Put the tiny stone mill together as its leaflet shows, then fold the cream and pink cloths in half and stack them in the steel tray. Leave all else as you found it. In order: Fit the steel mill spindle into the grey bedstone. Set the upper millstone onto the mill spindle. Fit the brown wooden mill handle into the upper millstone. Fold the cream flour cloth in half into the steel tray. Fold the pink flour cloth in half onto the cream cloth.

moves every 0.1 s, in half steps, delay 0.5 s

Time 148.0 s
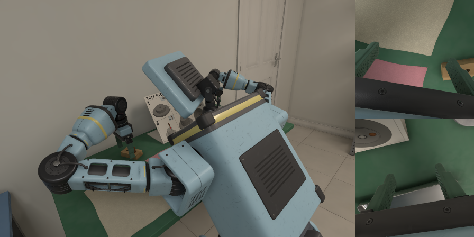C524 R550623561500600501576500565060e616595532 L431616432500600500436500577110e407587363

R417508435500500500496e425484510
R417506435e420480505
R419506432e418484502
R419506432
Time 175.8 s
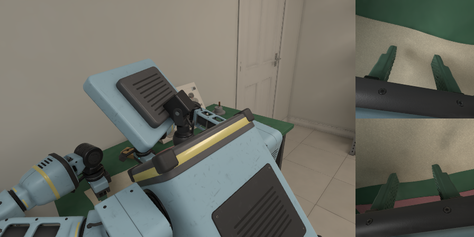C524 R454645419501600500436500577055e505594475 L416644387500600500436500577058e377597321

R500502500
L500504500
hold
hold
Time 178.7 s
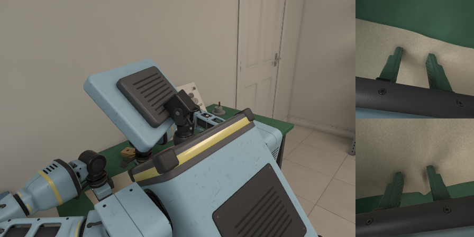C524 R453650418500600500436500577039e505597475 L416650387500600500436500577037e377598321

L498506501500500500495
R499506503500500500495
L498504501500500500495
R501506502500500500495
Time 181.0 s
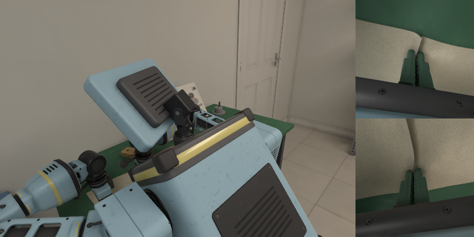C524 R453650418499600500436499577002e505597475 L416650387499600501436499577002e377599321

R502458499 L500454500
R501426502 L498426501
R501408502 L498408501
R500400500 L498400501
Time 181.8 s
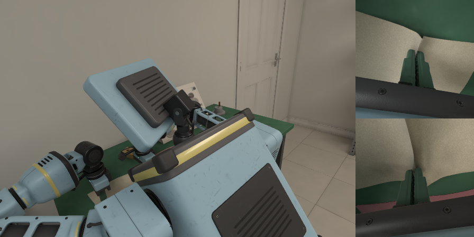C524 R453639419499600500436500577002e505592475 L416638387499600501436499577002e377595321

R507420546 L508420544501498502500
R510448577503496501500e552464519 L517448570501496502500
R513476597503494503500e563476530 L521476590503494503500
R515492604503494503500 L522494598503494503500
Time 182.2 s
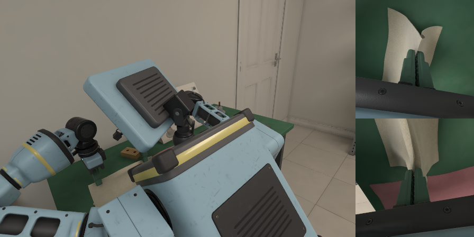C524 R453616419500600500436500577002e507580472 L416616388500600501436499577002e379585323

R516498606503494501500 L521502601503494503500
R514500607503496501500e554510531 L521504601503492503500
R514502607505496503500e558496523 L522504600505492503500
R516500606505494503500e551504521 L522504600505494503500
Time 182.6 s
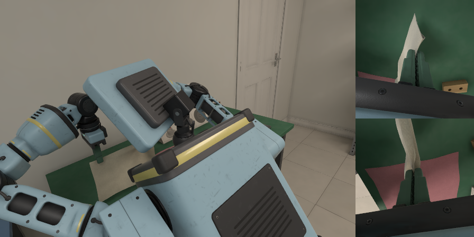C524 R455602431499600501434498575002e513571472 L419601399499600501434499576002e382575335

R516500606503494503500e543516522 L523504602503494503500
R514502607503494503500e535516518 L521504603503494503500
R515502603503494503500e530510513 L520502599505494503500
R513500584503496501500 L516502581505496503500
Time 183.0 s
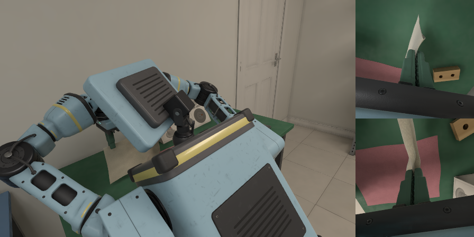C524 R459601454497600502431496573002e525573480 L424600421497600502431497572002e389571354

R510500562503496501500 L513502559503496503500
R505500534 L506504532
hold
hold
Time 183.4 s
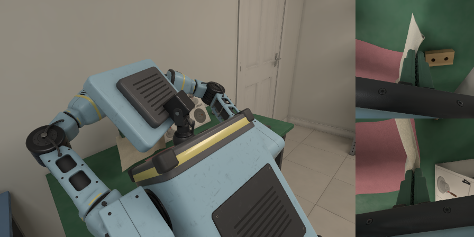C524 R463602478495600504428493569002e535575484 L429600443496600503428495569002e399569372

R497500499502500499500 L498500501
hold
R500500500
hold
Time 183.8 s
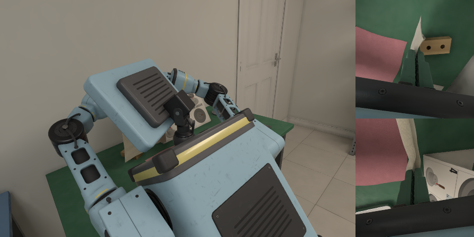C524 R465602489494600505426492567002e539577486 L432601453494600505426493567002e408569382

hold
hold
hold
hold
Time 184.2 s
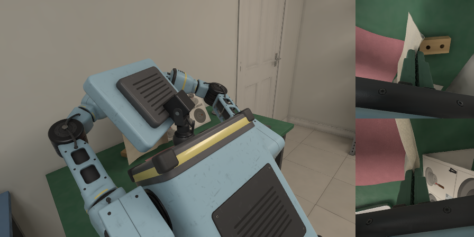C524 R465602489494600506426492567002e538577486 L432601453494600505426492567002e408569382

hold
hold
B500499500
B499496500
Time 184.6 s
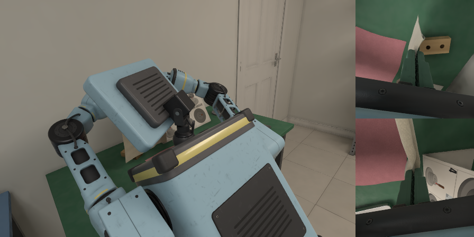C524 R465602489494600506426492567002e538577486 L432601453494600505426492567002e408569382

B497493500
B496491500
B496488500
B495486500
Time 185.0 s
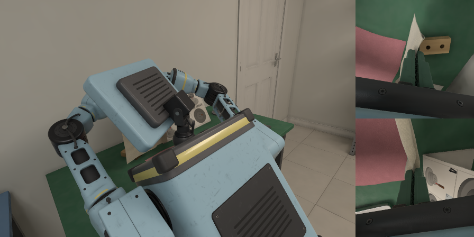C524 R465602489494600506426492567002e538577486 L432601453494600505426492567002e408569382

B493483500
B492481499
B492478499
B491476500
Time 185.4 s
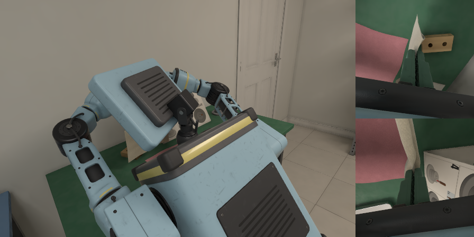C524 R468602490494600506426492567002e541577486 L435601454494600505426492567002e411569383

B490474500
B489472500
B489470500
B488468500
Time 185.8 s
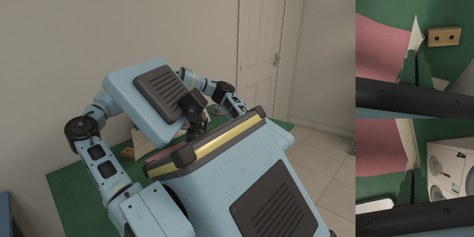C524 R476602493494600506426492567002e548577489 L443601457494600505426492567002e418569386

B487467499
B487465499
B487464500
B486463500
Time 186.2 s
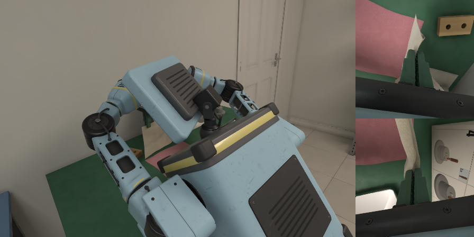C524 R488602497494600506426492567002e560577493 L455601462494600505426492567002e430569390

B485462499
B485462499
B485461500
B485461500
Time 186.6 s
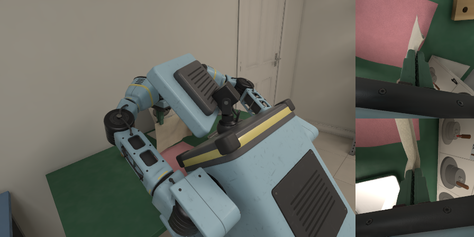C524 R503602503494600506427492567002e575577498 L470601467494600505426492567002e444569396

B485461500
B485461499
B485460499
B486461500
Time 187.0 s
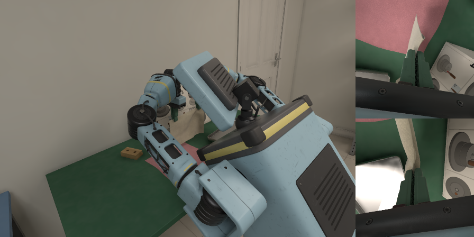C524 R521602509494600506427492568002e592577504 L488601473494600505426492567002e461569402

B486462500
B486463499
B486464499
B486465500
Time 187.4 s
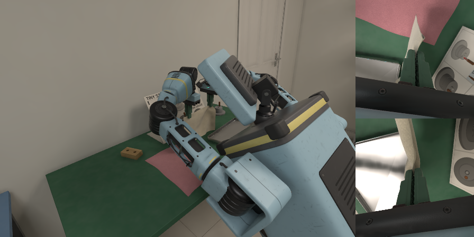C524 R538602515494600506427492568002e610577510 L505601479494600505427492567002e479569408

B487467500
B488468500
B489470500
B489471500
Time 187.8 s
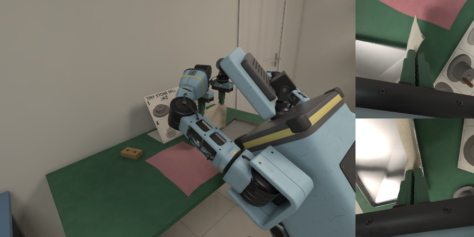C524 R555602521494600506427492568002e627577516 L522601486494600505427492568002e496569414

B490473499
B491476499
B492478500
B492480500
